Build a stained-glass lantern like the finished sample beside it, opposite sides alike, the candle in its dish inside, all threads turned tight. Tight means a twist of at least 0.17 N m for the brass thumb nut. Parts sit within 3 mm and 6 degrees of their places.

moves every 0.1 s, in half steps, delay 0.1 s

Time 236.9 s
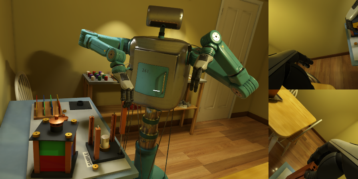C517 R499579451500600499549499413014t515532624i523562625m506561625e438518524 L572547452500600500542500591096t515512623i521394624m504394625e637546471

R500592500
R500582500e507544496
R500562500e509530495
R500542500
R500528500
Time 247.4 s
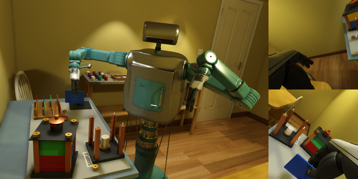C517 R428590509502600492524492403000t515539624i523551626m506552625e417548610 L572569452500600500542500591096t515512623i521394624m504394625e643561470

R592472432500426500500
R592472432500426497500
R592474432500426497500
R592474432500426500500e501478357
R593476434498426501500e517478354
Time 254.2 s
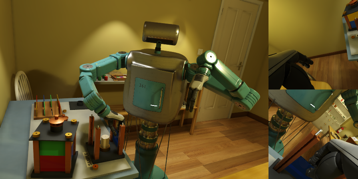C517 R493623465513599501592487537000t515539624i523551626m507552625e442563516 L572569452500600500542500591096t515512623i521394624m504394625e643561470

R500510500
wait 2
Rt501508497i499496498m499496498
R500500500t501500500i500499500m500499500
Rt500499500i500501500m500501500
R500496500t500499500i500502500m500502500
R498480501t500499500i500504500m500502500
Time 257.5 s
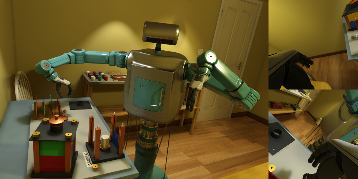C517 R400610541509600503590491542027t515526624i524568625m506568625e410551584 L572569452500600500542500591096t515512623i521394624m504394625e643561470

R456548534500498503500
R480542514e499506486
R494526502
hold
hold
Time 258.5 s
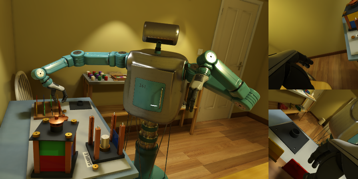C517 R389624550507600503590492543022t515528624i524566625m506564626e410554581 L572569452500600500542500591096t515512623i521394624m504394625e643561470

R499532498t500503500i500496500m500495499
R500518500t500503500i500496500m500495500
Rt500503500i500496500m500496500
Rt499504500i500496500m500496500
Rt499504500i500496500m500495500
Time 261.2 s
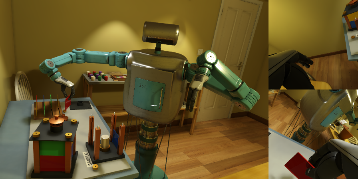C517 R413606527507600501600493500000t515540624i523553625m507552625e410550587 L572569452500600500542500591096t515512623i521394624m504394625e643561470

R589456413499550498500
R589456413499550498500
R589458413497550497500
R589458413499550498500
R589458413499550498500e497480453
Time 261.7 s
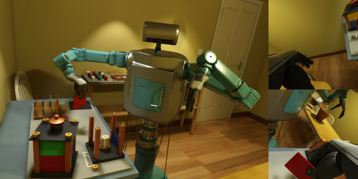C517 R437594505507600498590493457000t515540624i523553625m507552625e410548584 L572569452500600500542500591096t515512623i521394624m504394625e643561470

R592458414497550500500
R592458414497550500500
R591460412499548498500
R588466415497546500500e515460408
R580474424497542500500
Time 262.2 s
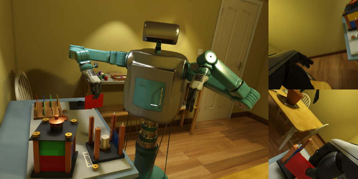C517 R461583482505600495562493422000t515540624i523553625m507552625e410542566 L572569452500600500542500591096t515512623i521394624m504394625e644561471

R553494448497530500500
R528516471497516500500
R510518490
R503508497499502498500
hold
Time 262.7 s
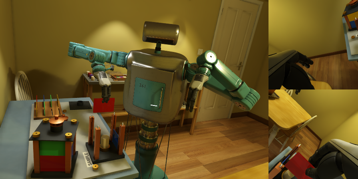C517 R473582471504600493543492410000t515540624i523553625m507552625e414537551 L572569452500600500542500591096t515512623i521394624m504394625e643561470

hold
R499506498500496500500
R500514497500492500500
R502518499
R500516500
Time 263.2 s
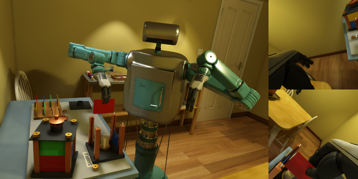C517 R474584471504600493545492411000t515540624i523553625m507552625e414538551 L572569452500600500542500591096t515512623i521394624m504394625e643561470

R500514500
R500514500
R500514500t501516494i499494497m499491495
R500514500
hold
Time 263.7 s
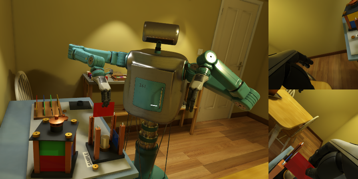C517 R474588470504600493546492411000t515540624i523553625m507552625e414540551 L572569452500600500542500591096t515512623i521394624m504394625e643561470

hold
R500500500
hold
R500504500
R498520501498500501500
R497540503496500501500
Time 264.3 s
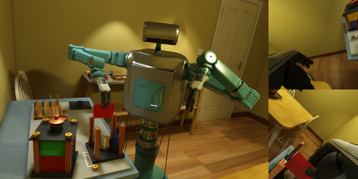C517 R474590471504600493546492411000t515540624i524553624m508552625e414541551 L572569452500600500542500591096t515512623i521394624m504394625e643561470

R500562503496500501500e498524501
R498576501
R500586500i499495498m498490495
R500588500
R500580500
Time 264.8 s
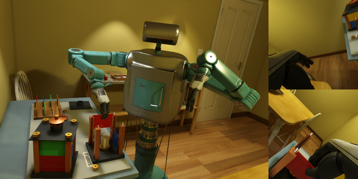C517 R473606471503600491546490412000t515540624i524553624m508552625e414548551 L572569452500600500542500591096t515512623i521394624m504394625e643561470

R500570500
R501550502
R500534500
R500524500
R500520500
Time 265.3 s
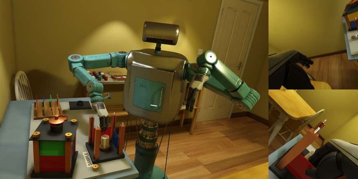C517 R473623471503600491546490412000t515540624i524553625m507552625e415557550 L572569452500600500542500591096t515512623i521394624m504394625e643561470

hold
R500502500
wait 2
Rt500508497i499498499m499495497
R500500500t501500500i500499500m500499500
Rt500499500i500501500m500501500
R500496500t500499500i500502500m500502500
R500478500t500498500i500503500m500502500e497480500
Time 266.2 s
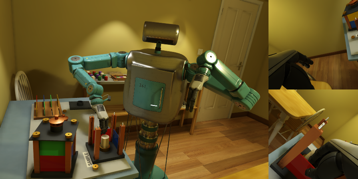C517 R473625471503600491546490412000t516538624i524554625m508553625e415559549 L572569452500600500542500591096t515512623i521394624m504394625e643561470

R498454501t500498500i500503500m500503500
R491426508500502500500t500491500i500509500m500511500
R478410518500508500500t500489500i500511500m499513500
R457410536500516500500t500492500
R438422554502524499500t500496500i500505501
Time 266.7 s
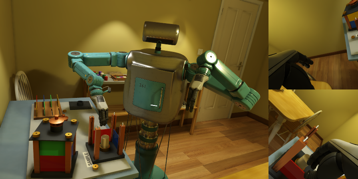C517 R471611473503599490543490410018t516530624i524563625m507563625e413551553 L572569452500600500542500591096t515512623i521394624m504394625e643561470

R423444566502532499500
R415462573503534500500
R409478575501536502500
R407488576500536500500
R407496579500536500500
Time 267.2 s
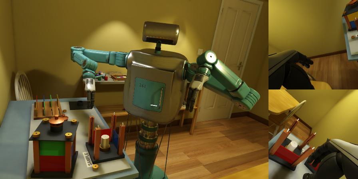C517 R450597490501600490517490402027t516526624i524568626m507568625e410546581 L572569452500600500542500591096t515512623i521394624m504394625e643561471

R407500579503536500500
R409506578503536500500
R407510576500536500500e539508595
R407512576500536500500e543512584
R409514578503536500500e544512575
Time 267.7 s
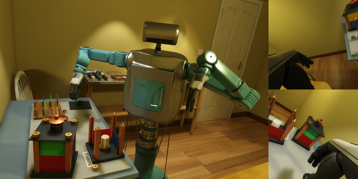C517 R425597511498600491483490402027t516526624i524568626m507568625e417548611 L572569452500600500542500591096t515512623i521394624m504394625e643561470

R409516578503536500500e542508561
R407518576500536500500e542506554
R407520576500536500500e538504546
R409520578501536502500e532504533
R409520578501536502500e526504525
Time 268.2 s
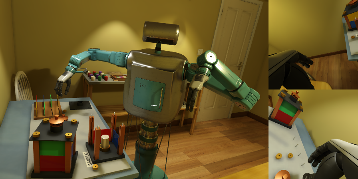C517 R400602531496600492452491413027t516526624i524568626m507568625e429550627 L572569452500600500542500591096t515512623i521394624m504394625e643561470

R407522576500536500500e520504518
R407522576500536500500e514500514
R409524575500536500500e508504506
R410526577501536502500e500504500 Le503496503
R412532575503536500500e492502494
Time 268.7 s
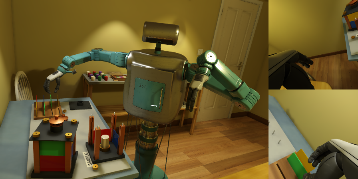C517 R375608552494600494426491434027t516526624i524568626m507568625e434551632 L572569452500600500542500591096t515512623i521394624m504394625e643561470

R418534567500532500500e488502489
R431542557500528500500e486506486
R455544537501518502500
R478538518501508502500
R492522506
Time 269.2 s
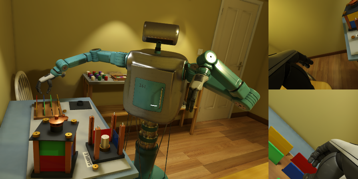C517 R355618568493600496411492456027t516526624i524568626m507568625e431552629 L572569452500600500542500591096t515512623i521394624m504394625e643561470

R498508501
hold
hold
R502518499498502501500t500502500i500496500m500497500
R500538497t500504500i500494500m500495500
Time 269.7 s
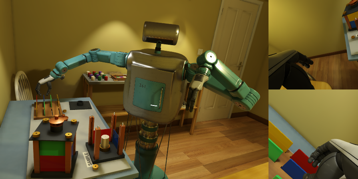C517 R355621569493600497410492456027t516526624i524568626m507568625e430552628 L572569452500600500542500591096t515512623i521394624m504394625e643561470

R500540497i500494500m500495500
R499530498t499504501i500494500m500495500
R500516500i500494500m500495500
R500506500t500504500i500494500m500495500
Rt500506500i500493500m500494500
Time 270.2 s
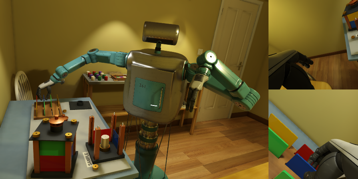C517 R354629568492600496410491457014t515531625i524559626m507561626e428553626 L572569452500600500542500591096t515512623i521394624m504394625e643561470

Rt500506500i500493500m500494500
Rt500506500m500494500
Rt500506500m500495500
Rt500504498i499495498m500498499
Rt501511496i498492497m499496497
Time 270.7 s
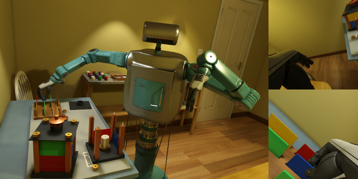C517 R354629568492600496410491457000t515537625i524552626m507553626e428553626 L572569452500600500542500591096t515512623i521394624m504394625e643561470

R500496500t502518493i497490496m499493496
R500476500t502520492i497490496m499493496
R502450499i497489496e516498516
R505420496m499493496e517496517
R508400491m499492496e517494517
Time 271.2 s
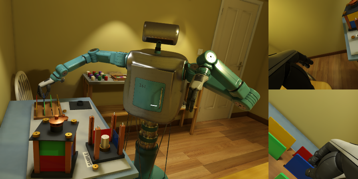C517 R355624568492600496410491457000t515539624i525551626m506552625e430552628 L572569452500600500542500591096t515512623i521394624m504394625e643561470

R521390478
R535392461
R549404446
R560416435
R570430424e479498478
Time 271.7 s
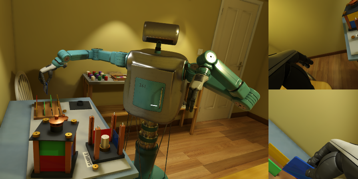C517 R362596561492600496410491457000t514538624i525549625m506552625e432550631 L572569452500600500542500591096t515512623i521394624m504394625e643561470

R575442418e471502472
R578454415
R579460414
R582470411502500499500
R583474409
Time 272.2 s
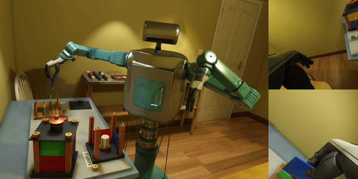C517 R382581539492600496410491457000t514538624i525549625m506552625e425548622 L572569452500600500542500591096t515512623i521394624m504394625e644560471

R584480410t504520493
R584484410
R584488410
R585490409
R585492409
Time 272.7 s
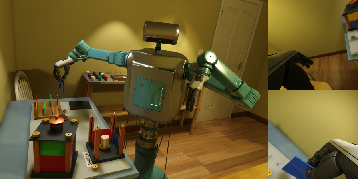C517 R405576515492600496410491458000t514538625i525549625m506553625e412544597 L572569452500600500542500591096t515512623i521394624m504394625e644560471

R585492409e489484364
R584494407e503480363
R584494407e517472367
R587496407e532448375
R588496409e547430384 Le500500500
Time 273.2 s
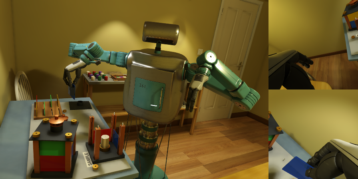C517 R428574491492600497410492458000t514538625i525549625m506553625e411539561 L572569452500600500542500591096t515512623i521394624m504394625e643561470

R585498409e560428394
R585500409e571440397
R585502409e578458402
R584506410
R579516417t505520492i496491496
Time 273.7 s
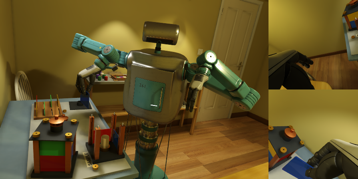C517 R452574467492600497410492458000t514538625i525549625m506553625e429523532 L572569452500600500542500591096t515512623i521394624m504394625e643561470

R568524428
R543534454
R519538482
R503526497
R500508500
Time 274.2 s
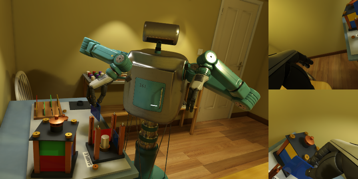C517 R466581451492600497410492458000t515539624i525550626m506553625e443527517 L572569452500600500542500591096t515512623i521394624m504394625e643561470

R500500500
hold
R500500500500502500500
R500504500500510500500
R502506499500518500500
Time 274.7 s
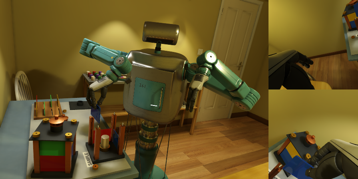C517 R466583451492600497409492459000t515539624i525550626m506553625e443528517 L572569452500600500542500591096t515512623i521394624m504394625e644561470

R502508499500518500500e517500489
R500510500500512500500
R500510500500506500500
R500514500
R500514500
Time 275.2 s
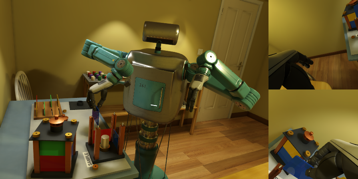C517 R466585451492600498405492469000t515539624i525550626m506553625e446529514 L572569452500600500542500591096t515512623i521394624m504394625e644561471

R500514500
R500514500
R500512500
R500508500
R500502500
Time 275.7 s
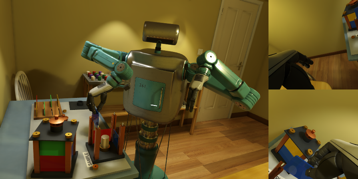C517 R466589451492600498405492469000t515539624i525550626m506553625e446531514 L572569452500600500542500591096t515512623i521394624m504394625e644561471

hold
hold
R500520500
R500542500500502500500
R500564500
R500576500e505536491
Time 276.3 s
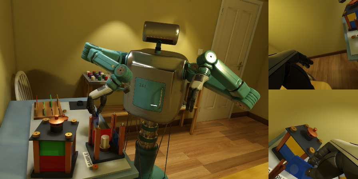C517 R466593451492600498405492470000t515539624i525550626m506553625e446534513 L572569452500600500542500591096t515512623i521394624m504394625e644561471

R500586500
R500586500
R500580500
R500570500i496489495m500491495
R500552500
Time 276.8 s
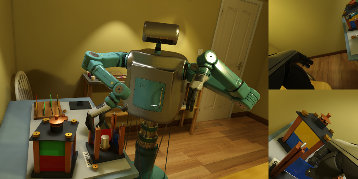C517 R466615451492600498405492470000t515539624i525550626m506553625e448546511 L572569452500600500542500591096t515512623i521394624m504394625e644561471

R498532501e506514495
R500522500
R500518500
R500510500
R501504502
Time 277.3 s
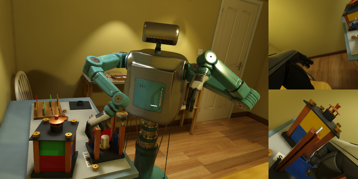C517 R466625451492600498405492470000t515539624i525550625m508552625e449551510 L572569452500600500542500591096t515512623i521394624m504394625e643561470

hold
hold
R500500500t503515495i497492497m498494497
R500498500t501505498i499497499m499498499
Rt500499500i500501500m501500500
R500494500t500499500m501501500
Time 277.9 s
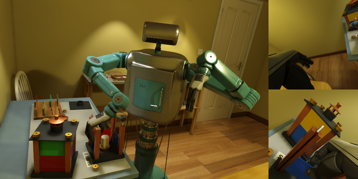C517 R466625451492600498405492470000t515538625i525550626m507553625e449551510 L572569452500600500542500591096t515512623i521394624m504394625e643561470

R500476500t500499500i500502500m501502500
R498450501t500498500i500502500m500502500
R495420504t500495500i500508500m500506500
R488398510t500490500i501516501m499511500e477438516
R475388523501498502500t500490500i500514500m499512500e466424531
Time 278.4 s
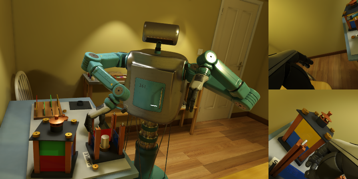C517 R466612452492600497405492470009t515533625i525556626m508558625e447546511 L572569452500600500542500591096t515512623i521394624m504394625e643561470

R459390539t500494500i499509500m499508500
R442406556
R428426567502498499500
R417448576e423468592
R411466584500498500500e427480604
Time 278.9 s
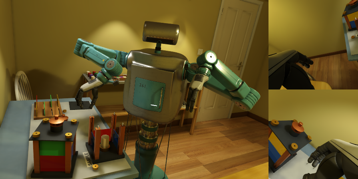C517 R451587465492600497406491468028t515526625i524568626m507568625e432530525 L572569452500600500542500591096t515512623i521394624m504394625e644561471

R408482586500496500500e431494614
R406494588e440510616
R406502588501498502500e450518622
R406510588501498502500e461526626
R408516586500498500500
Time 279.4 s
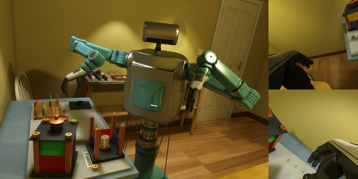C517 R426584488492600497407491465028t515526625i524568626m507568625e414529556 L572569452500600500542500591096t515512623i521394624m504394625e644561470

R408522586500498500500
R408526586503496500500
R408530586
R411530587500498500500
R411530587498498501500
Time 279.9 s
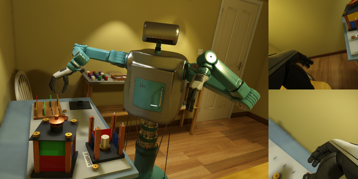C517 R401591511492600497408492463028t515526625i524568626m507568625e411542590 L572569452500600500542500591096t515512623i521394624m504394625e644561470

R409532585
R409534585500498500500e542542582
R409534585500496500500e540538568
R411534584e537532555
R411536584501498502500e532524541
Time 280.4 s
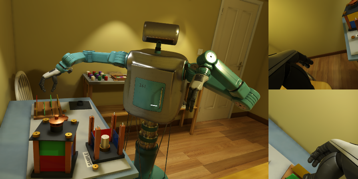C517 R377600534493600497409492460028t515526625i524568626m507568625e420554615 L572569452500600500542500591096t515512623i521394624m504394625e644561470

R411538584501496502500
R411542584
R413544583500498500500
R420546576498498501500e501504502
R430548566500498503500e494502492
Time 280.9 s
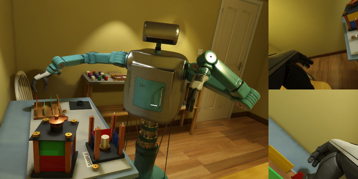C517 R353611556493600497410492458028t515526625i524568626m507568625e426557623 L572569452500600500542500591096t515512623i521394624m504394625e644561471

R455548543e491500489
R478542521e491498489
R494526508e495500494
Re497502497
R500500500
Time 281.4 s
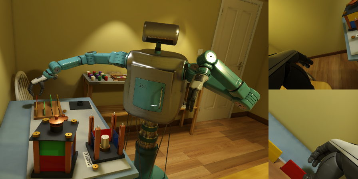C517 R344621564492600497410491457028t515526625i524568626m507568625e424557621 L572569452500600500542500591096t515512623i521394624m504394625e643561470

hold
R500504500t500505500i500495500m499497500
R502520499t500507500i500493500m499495500
R502538499500498497500t500507500i500493500m500495500
R500540500t500506500i500493500m500495500
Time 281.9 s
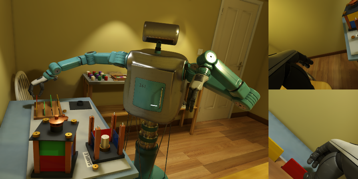C517 R344623564492600497410491457018t515530625i524563626m506565625e424557620 L572569452500600500542500591096t515512623i521394624m504394625e643561470

R500532500t500506500i500493500m500495500e490488488
R500518500t500506500i500493500m500495500
Rt500506499i500492499m500494499
Rt500506500m500494500
Rt500501500i499497499m500495500
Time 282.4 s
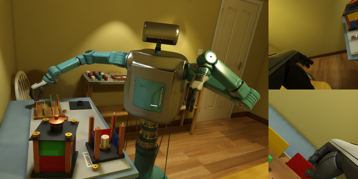C517 R344629564493600497410492457002t515538625i525553626m506557625e422555617 L572569452500600500542500591096t515512623i521394624m504394625e643561470

Rm500495500
Rt501507498i498496499m500499499
Rt501515495i498493498m500497498
Rt502522492i498490496m499495496
R500496500t502521492i497489496m499493496
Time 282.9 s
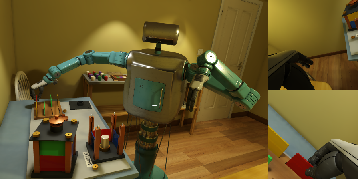C517 R344629564493600497410492457000t515540625i524553626m507554625e422555617 L572569452500600500542500591096t515512623i521394624m504394625e643561470

R500476500i497488495m499492496
R502448499
R506416495
R512394490500496500500i497490496
R528388474500490500500e517502520
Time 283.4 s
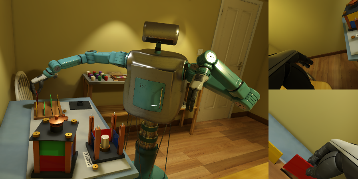C517 R345616563493600497410492456000t515540625i525552626m506554625e424555621 L572569452500600500542500591096t515512623i521394624m504394625e643561470

R547392459500484500500e513504515
R564404445500480500500e508502509
R576420435500476500500
R584436426500472500500
R590448421500470497500
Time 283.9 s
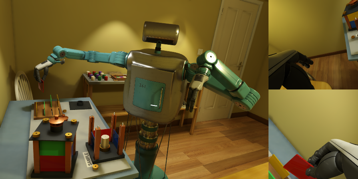C517 R361590550493600495419491441000t515540625i525552626m506554625e427555624 L572569452500600500542500591096t515512623i521394624m504394625e643561470

R593458418500470497500
R595464417499470498500e482496476
R595470417499468498500
R595474417500468500500
R596480415500468500500
